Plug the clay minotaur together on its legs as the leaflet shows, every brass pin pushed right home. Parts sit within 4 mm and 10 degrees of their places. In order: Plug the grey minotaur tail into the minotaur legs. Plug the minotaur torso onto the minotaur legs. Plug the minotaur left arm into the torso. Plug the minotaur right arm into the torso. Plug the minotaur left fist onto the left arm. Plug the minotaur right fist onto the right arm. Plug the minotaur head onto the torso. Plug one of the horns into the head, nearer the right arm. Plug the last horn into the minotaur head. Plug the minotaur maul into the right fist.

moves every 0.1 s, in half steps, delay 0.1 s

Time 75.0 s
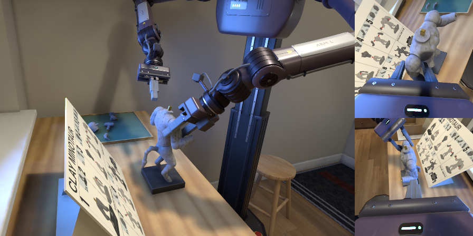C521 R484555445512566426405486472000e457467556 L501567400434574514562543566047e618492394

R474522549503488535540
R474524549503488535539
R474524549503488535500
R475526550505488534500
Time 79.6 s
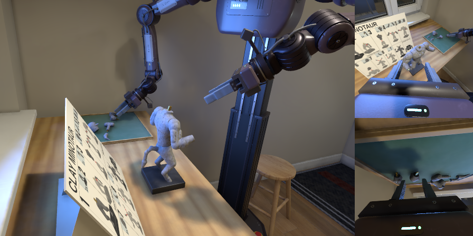C521 R430604532431565468542500409044e464485558 L523538401425562523529500596059e649478397

R484516488
R481518486
R482518487
R484514493
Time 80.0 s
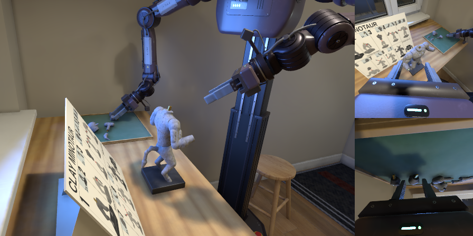C521 R427608530430564467542500409044e465488556 L523538401425562523529500596059e649478397

R491510496
hold
R502500499
R502498499500500500460
R502498499500500500460
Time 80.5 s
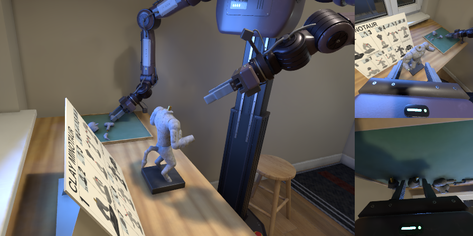C521 R424610529430564467542500409044e465490554 L523538401425562523529500596059e649478397

R501498502500500500460
hold
R501498502500500500460
R503498501
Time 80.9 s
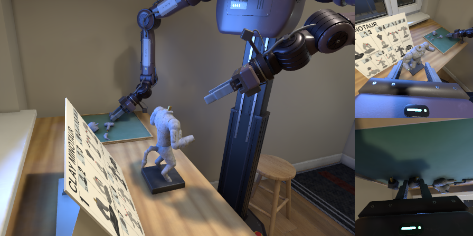C521 R424610529430564467542500409030e465490554 L523538401425562523529500596059e649478397

R503496501
R503484501
R502470499
R503458501
R503454501
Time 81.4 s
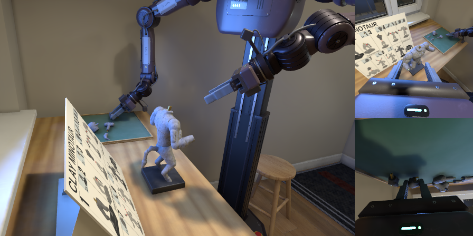C521 R424607528430564467542500409029e464487556 L523538401425562523529500596059e649478397

R500462500
R500476500
R502488499
hold
